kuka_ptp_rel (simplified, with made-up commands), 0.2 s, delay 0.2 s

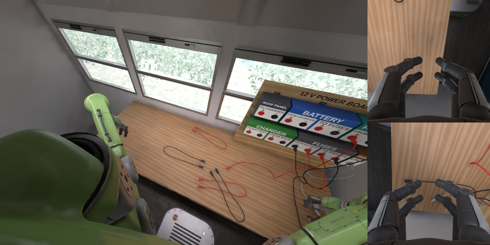R joints 44 -8 44 84 114 159 55, 380 -461 154, 7 1 -100, 97 24 7, 26, tips 18 -21 146, 18 21 147, -18 22 146, -18 -21 146. L joints 53 -18 85 49 66 -155 14, 325 525 223, 0 0 -100, -100 -2 0, 26, tips 18 21 147, 18 -21 147, -18 -21 147, -18 21 147. Torso joints 743. Base. Camera 103 31 826, 59 26 -76, 40 -92 0

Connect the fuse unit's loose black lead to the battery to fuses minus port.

R: PTP_REL {A1 1.83, A2 2.14, A3 -5.97, A4 3.77, A5 0.21, A6 0.16, A7 13.14}
R: GRIP(26.2)
L: GRIP(25.7)
